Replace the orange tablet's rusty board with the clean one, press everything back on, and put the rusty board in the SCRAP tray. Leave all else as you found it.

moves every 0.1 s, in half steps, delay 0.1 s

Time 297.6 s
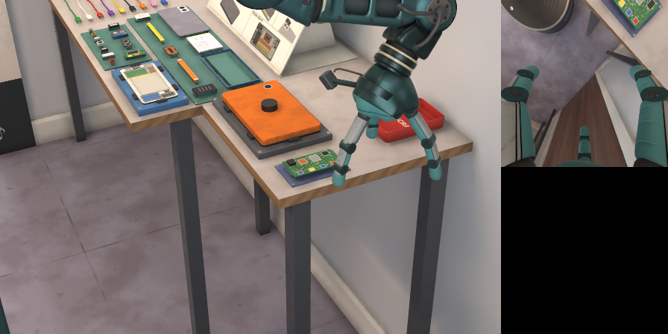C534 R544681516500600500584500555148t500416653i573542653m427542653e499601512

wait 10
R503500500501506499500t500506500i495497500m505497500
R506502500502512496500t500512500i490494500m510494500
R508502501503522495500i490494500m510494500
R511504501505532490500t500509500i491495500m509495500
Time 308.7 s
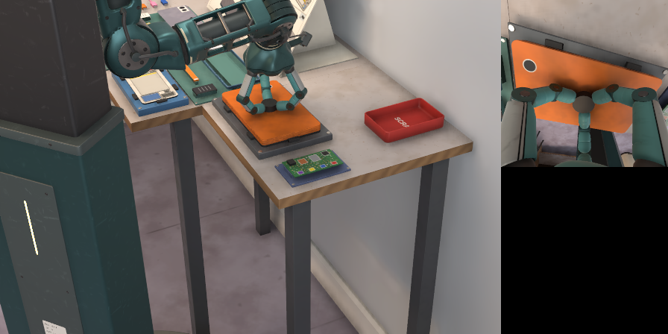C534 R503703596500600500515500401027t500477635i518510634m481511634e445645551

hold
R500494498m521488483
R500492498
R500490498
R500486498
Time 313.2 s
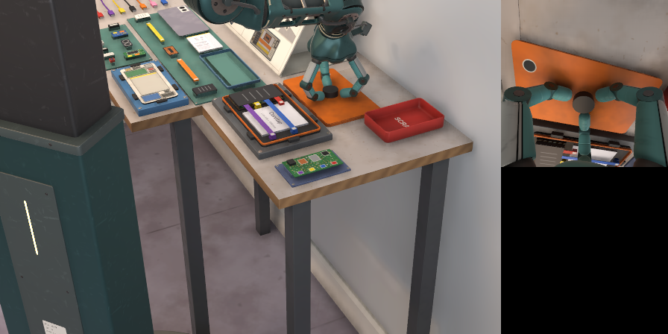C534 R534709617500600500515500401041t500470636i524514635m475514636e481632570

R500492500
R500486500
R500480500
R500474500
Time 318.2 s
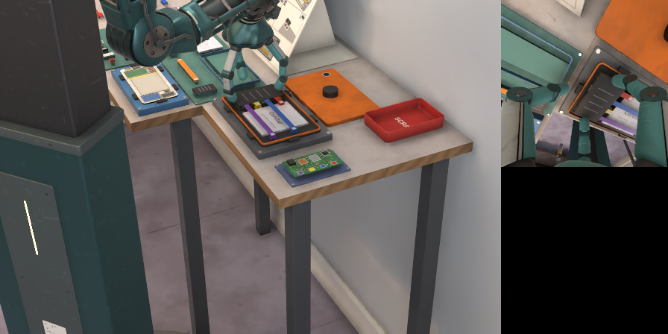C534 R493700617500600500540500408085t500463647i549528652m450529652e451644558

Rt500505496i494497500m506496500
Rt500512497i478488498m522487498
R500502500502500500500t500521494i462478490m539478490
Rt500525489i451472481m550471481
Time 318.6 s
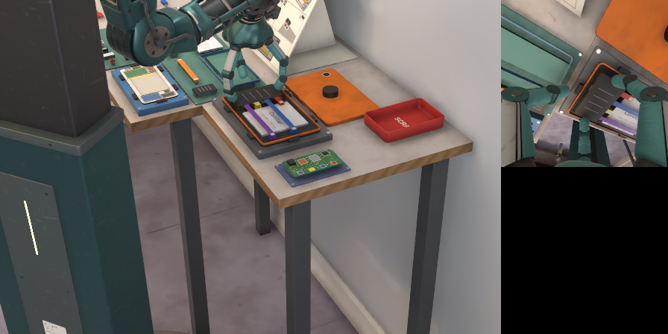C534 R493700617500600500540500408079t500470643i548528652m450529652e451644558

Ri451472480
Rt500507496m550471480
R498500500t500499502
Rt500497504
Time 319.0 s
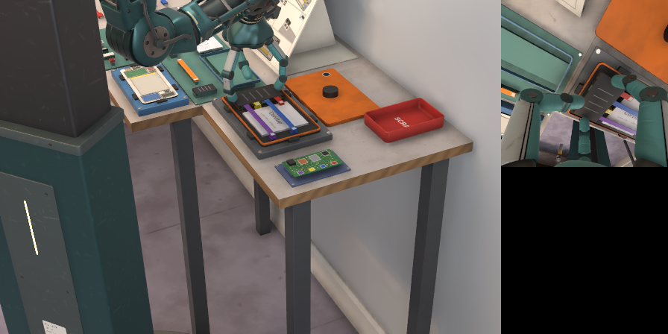C534 R493700617500600500540500408065t500490633i548528652m450529652e451644558

R498498502t500498502
R498496502
R498494502t500501499
R498492502
R500490502
R500488502
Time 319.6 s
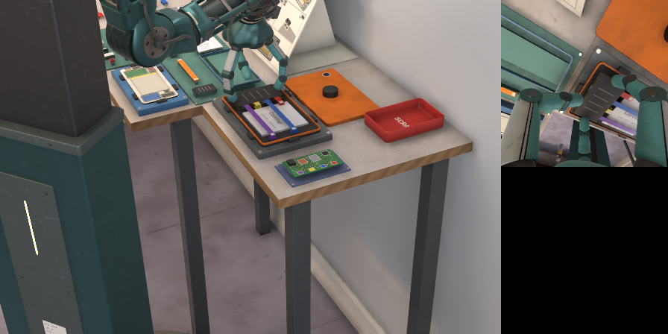C534 R493700617500600500540500408066t500489635i548528652m451528652e450644557

R500486502t500499500m550471480
R498492500
R500496500
R500496500
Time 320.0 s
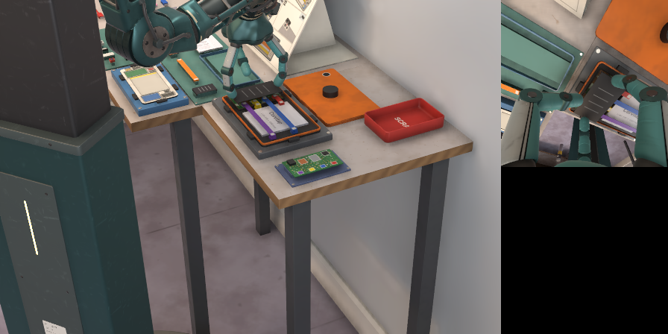C534 R493698617500600501540500408066t500488635i548528652m451528652e451644557

R502494500
R500492500
hold
hold
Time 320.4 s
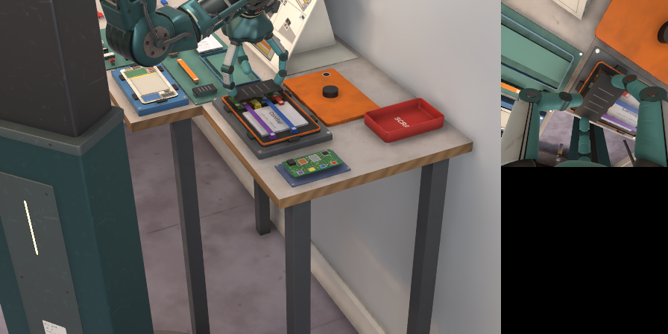C534 R493697618500600500540500408067t500488635i548528652m451528652e451644558

hold
R512498498
R528496497t500496503i457475486m544475486
R552494494t500493505i463479490m537478490
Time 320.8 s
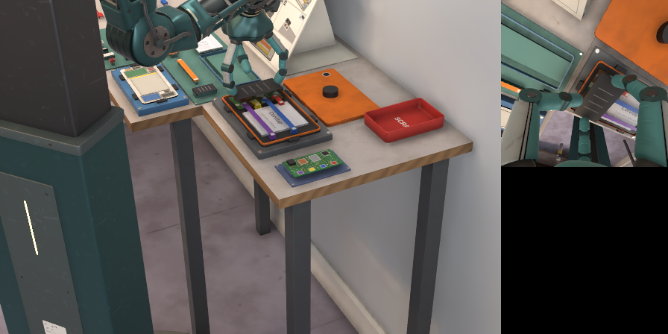C534 R494696617500600500540500408067t500488635i548528652m451528652e451644558

R572496492t500491505i467481492m533481492
R591498489t500493503i470483494m530483494
R604500488t500495502i473484495m528484495
R608500488t500496502i474485496m526485496
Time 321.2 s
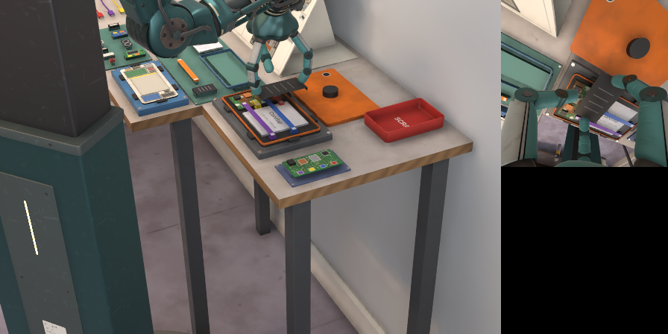C534 R505696616500600500540500408072t500480640i548528652m451529652e461641562

R603502486t500497501i476486496m525486496
R590506489m524486497
R569514491t500498500i477487496m523487497
R544526494
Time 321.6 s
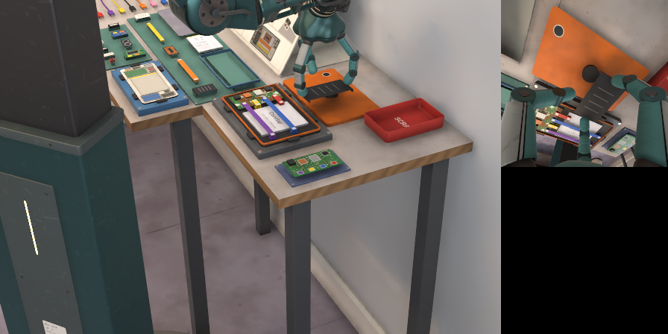C534 R529696613500600500540501408075t500475642i548528653m451529652e478634567

R522532498i478487497m522487497
R508528500
R502518500
R500510500i479488497
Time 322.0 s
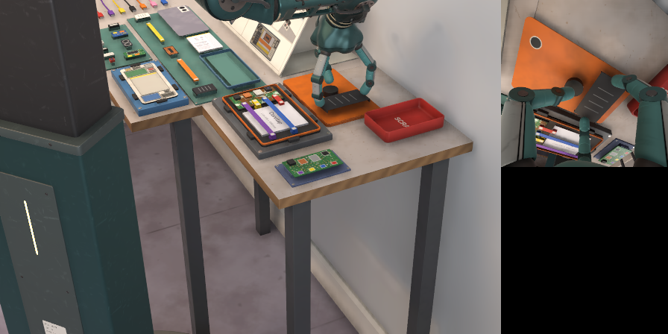C534 R536702612500600500540500408076t500474642i548528653m451529652e484630569

R500504500
hold
hold
Ri508505499m492505499
Ri509505499m491505499
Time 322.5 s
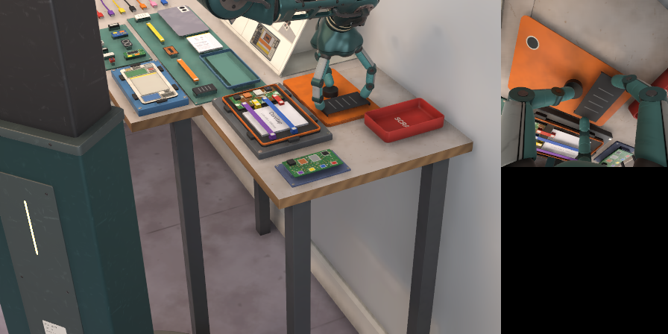C534 R536703612500600500540500408076t500474642i548528653m451529652e485629569

hold
Ri507504499m492505499
Ri503502500m497502500
Ri502501501
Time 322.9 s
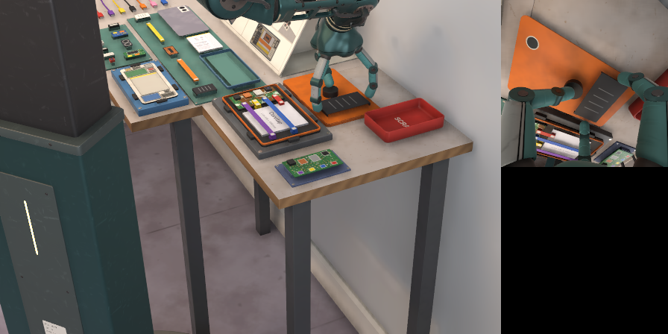C534 R536704612500600500540500408090t500474642i557533652m441534651e485629569

Rm501500501
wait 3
R500492500
R500482500
R500474500
R498472500
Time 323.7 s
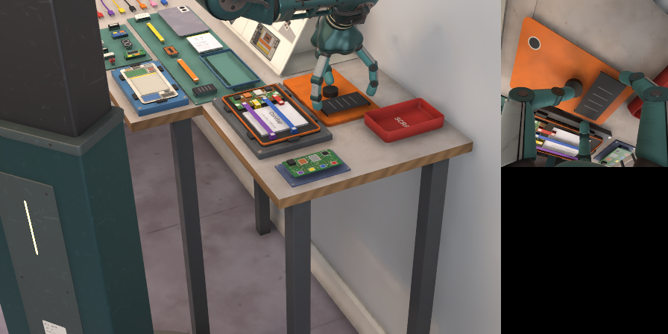C534 R536702612500600500540500408091t500474642i559534653m441534652e484630569

R498482500
R500494500
hold
hold
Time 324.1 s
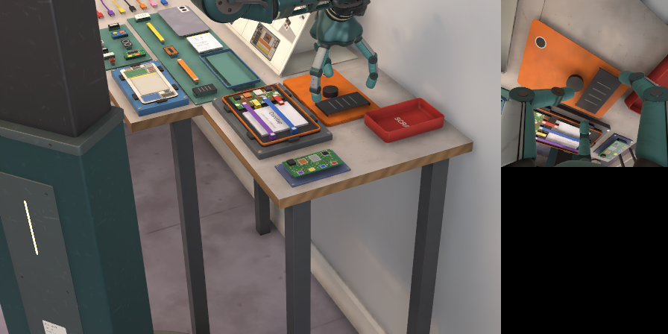C534 R535698612500600500540500408091t500474642i559534653m441534652e483630568

hold
R497490496500508500500t500489502i498499500m503498500
R490482490500514500500t500493497i493496500m507496500
R475484474500524500500t500500494i490494500m511494500
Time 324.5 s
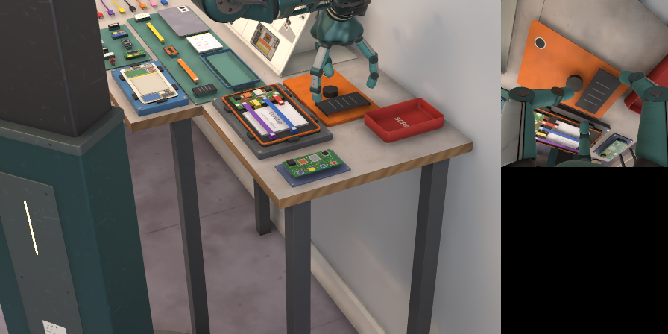C534 R536698612500600500540500408091t500474642i559534653m441534652e483631568

R462490460500532500500i490494500m511494500
R454496454500536500500i490494500m511494500
R454498452500536500500i490494500m511494500
R456500451500536500500t500498504i490494498m510494496
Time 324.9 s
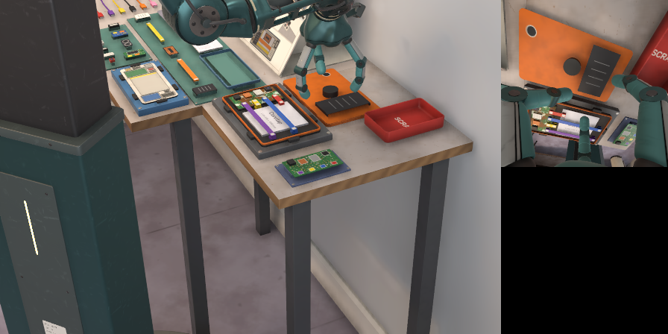C534 R529695605500600500518500402074t500472637i547527653m454527652e471638561

R456502451498536500500t500491509i490494493m510494491
R454502452498536500500t500489509i490494489m510494487
R454500452500536500500i489494486m511494488
R454500452500536500500i490494490m510494492
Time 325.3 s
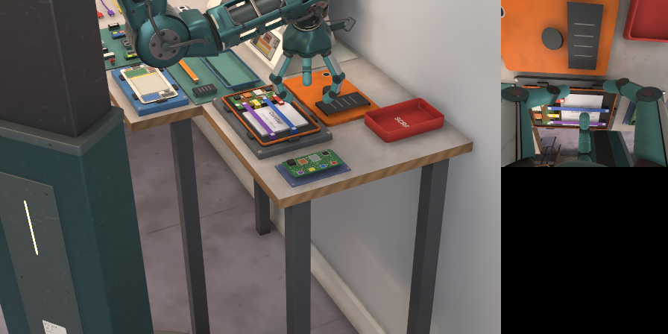C534 R519695595500600500491500400059t500464644i534520646m467519644e456643554

R456500451500536500500i491495494m509495496
R456500453500536500500i491495499m508495499
R456502453498536500500i495497500m505497500
R456502453498536500500i496497500m504497500
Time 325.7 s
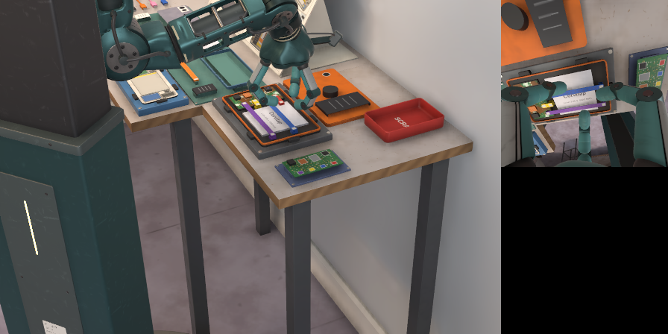C534 R510695584501600501465501406044t500461646i523513637m478513637e441645548

R457500455500534500500t500501499i499499499m501500499
R467500464500528500500t500508494i496498498m504498498
R477500476498518500500t500506493i498499500m502499500
R490500488498510500500t500510492i497498500
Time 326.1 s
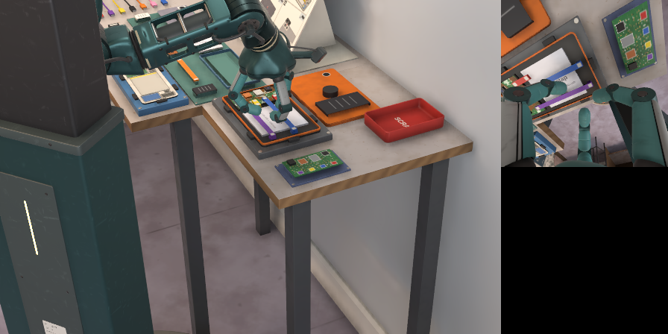C534 R501695575501600501444501417037t500463644i519511636m482510636e427644545

R497500496t500512495
Rt500511497
hold
Rt500504500
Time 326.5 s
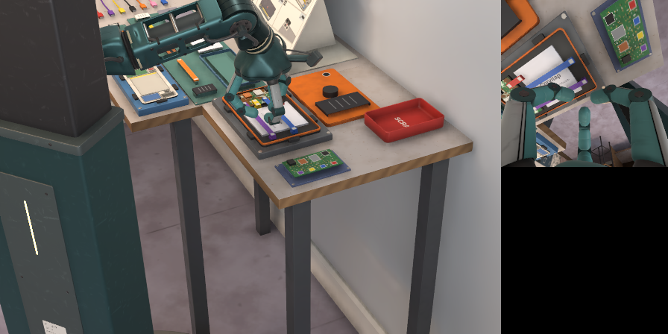C534 R500695574501600500440500420026t500474637i516509636m483510636e425644545

R506508499t500501499i497499499m503498498
R516520499t500503498i494496497m507496496
R520534498500500502500t500501500i499500500m501499500
R514548499t500501501i502501501m498501501
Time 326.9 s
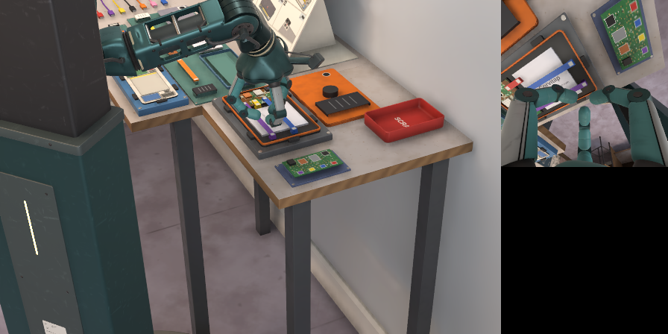C534 R501697574501600500440500420018t500480635i514508635m486508635e426644545

R508546498
R502532500
R500514500m499501501
hold
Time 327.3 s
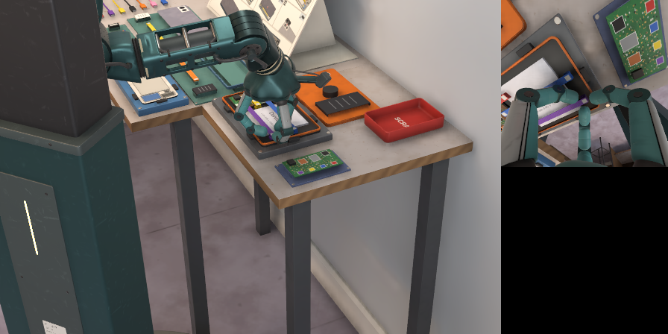C534 R503705573499600500440500420020t500481636i515509636m484509636e428644546

hold
Rt500503500i498499500m503499500
Rt500505500i496498500m504498500
hold
Rt500504501i496498501m504498501
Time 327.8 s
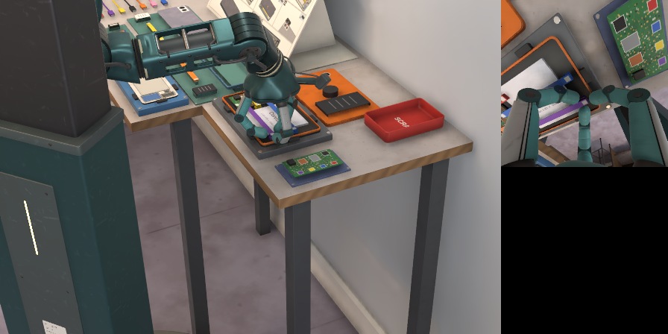C534 R503706573500600500440500420016t500483636i514508636m486508636e428644546

Rt500504500i497498501m504498500
Rt500501500i497498501m499500500
Rt500499500i496498501
Rt500502499i499499499m503498498
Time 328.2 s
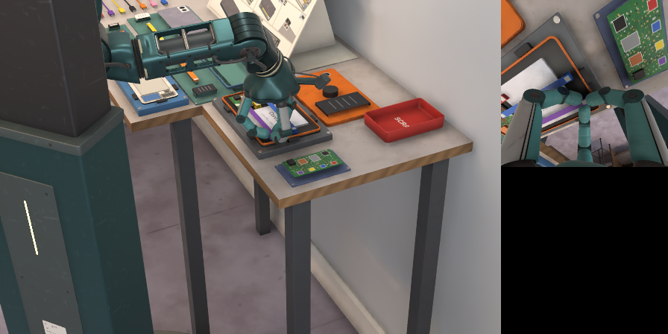C534 R503706573500600500440500420009t500487637i510506636m488507637e428644546

Rt500505497i496498497m508495496
Rt500508495i494496494m511493493
Ri493496494
R500498500
R500496500
hold
R500494500
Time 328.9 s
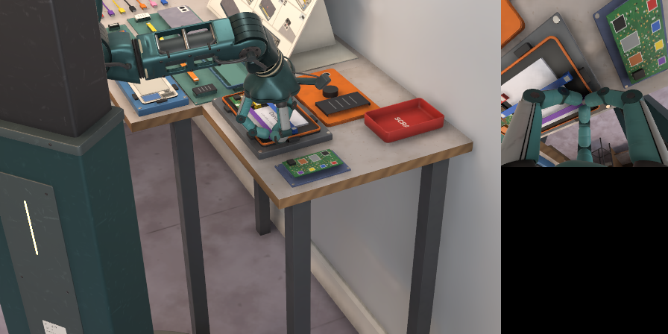C534 R503706573499600500440500420008t500487637i509505635m489507637e428644546

hold
R500494500
Rm509494493
R500496500m509494493
